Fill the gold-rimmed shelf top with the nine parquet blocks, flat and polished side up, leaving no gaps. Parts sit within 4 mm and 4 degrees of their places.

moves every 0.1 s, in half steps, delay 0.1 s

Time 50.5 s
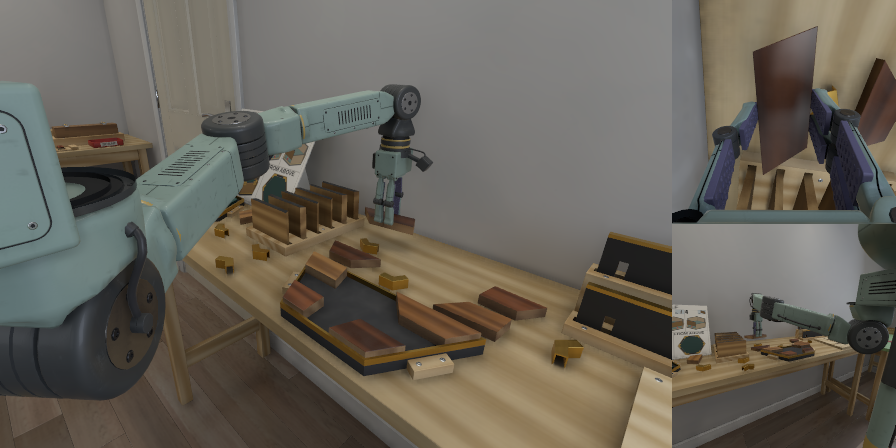C522 R532572443500600501449501414049e461525391

R479498420497398499500
R477500416497392499500
R475500418497392499500
R477500416497390499500
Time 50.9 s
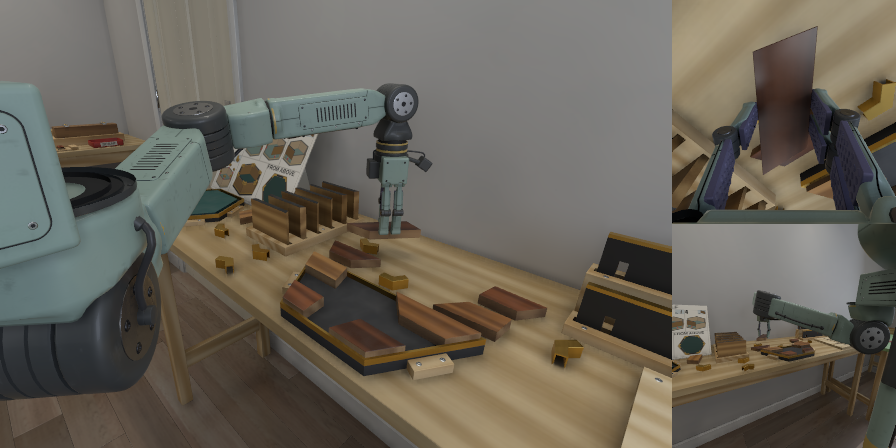C522 R528572426500600501522501402049e446522391

R478500418497392499500
R479500415497388499500
R476500415497388499500
R476500415497390499500e463466481
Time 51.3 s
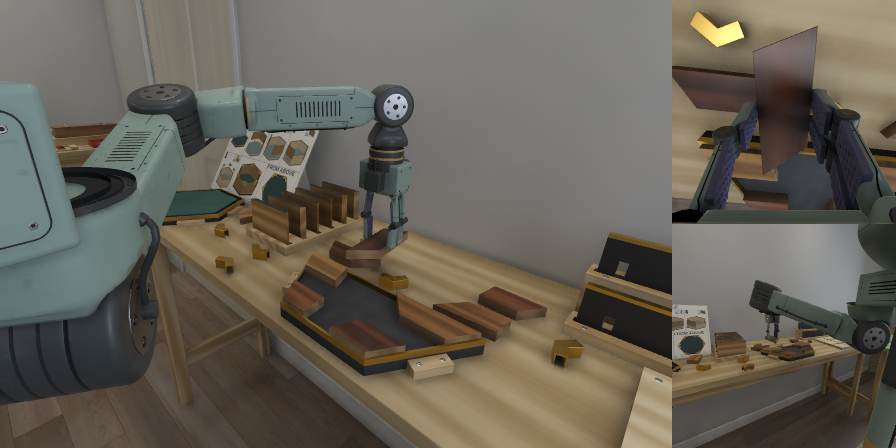C522 R523572409500600501585500447049e436516388

R477500416497390499500e467472484
R478502418497392499500e472490490
R479504420498394501500e475504495
R481510426498404501500e481516501
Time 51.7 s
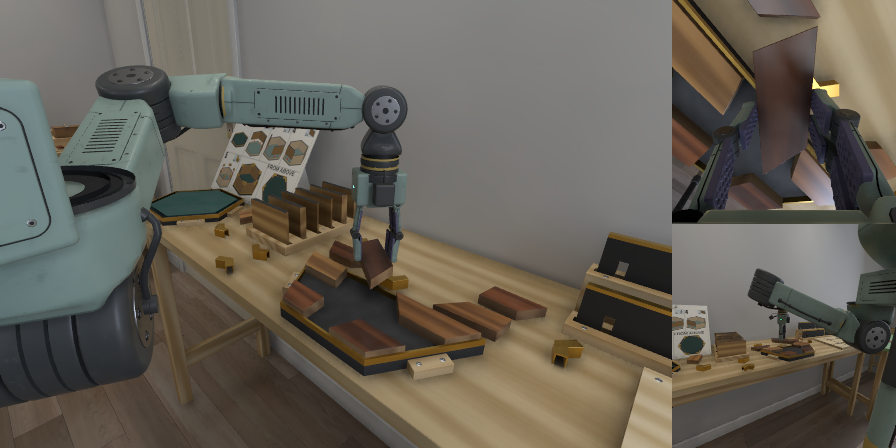C522 R518572391500600501597499523049e428510385

R484510441498420501500e486528507
R489508459497444499500e490524507
R493508476497464499500e494508502
R497504488500484500500e499498498
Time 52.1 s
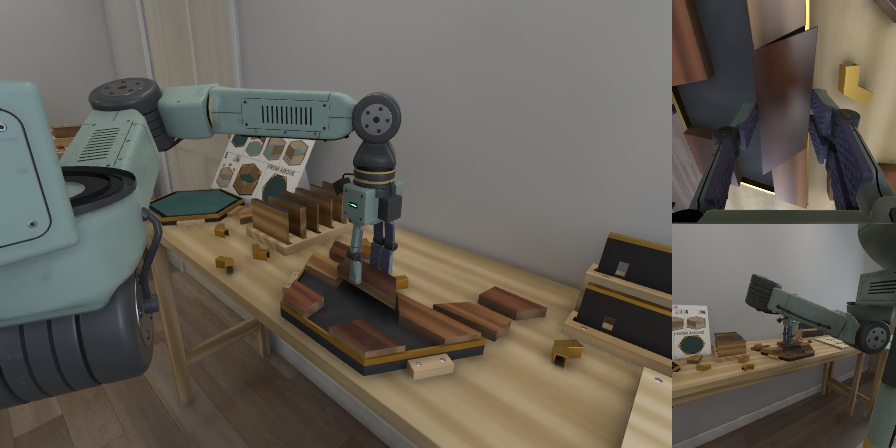C522 R515574380500600500573500568049e425514385

R499500496500496500500
hold
hold
R501504502
